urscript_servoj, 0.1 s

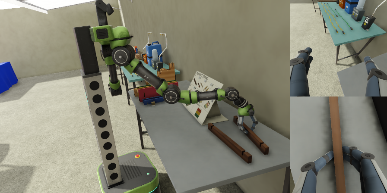R joints 33 40 54 -8 -51 162, 635 -653 33, -12 -32 -94, -94 34 0, 18, tips 0 -19 146, 12 17 147, -12 17 147. L joints 83 6 137 59 -100 79, 278 648 273, 43 69 -58, 85 -53 0, 126, tips 0 75 145, 12 -74 147, -12 -74 147. Torso joints 518. Base. Camera -224 -1417 692, 30 89 -35, 92 -36 -12
servoj([0.5796, 0.6945, 0.9508, -0.1393, -0.8868, 2.8285]) # right
rq_move(218) # right
set_thumb([0.000, -0.019, 0.146]) # right
set_index([0.012, 0.017, 0.147]) # right
set_middle([-0.012, 0.017, 0.147]) # right
servoj([1.4435, 0.1021, 2.3937, 1.0332, -1.7418, 1.3843]) # left
rq_move(0) # left
set_thumb([0.000, 0.075, 0.145]) # left
set_index([0.012, -0.074, 0.147]) # left
set_middle([-0.012, -0.074, 0.147]) # left
set_torso([0.518])
set_base([0.000, 0.000, 0.0000])

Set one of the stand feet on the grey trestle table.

servoj([0.5795, 0.6951, 0.9493, -0.1395, -0.8857, 2.8287]) # right
rq_move(251) # right
set_thumb([0.000, -0.011, 0.143]) # right
set_index([0.012, 0.010, 0.145]) # right
set_middle([-0.012, 0.011, 0.145]) # right
set_base([0.000, 0.000, 0.0001])
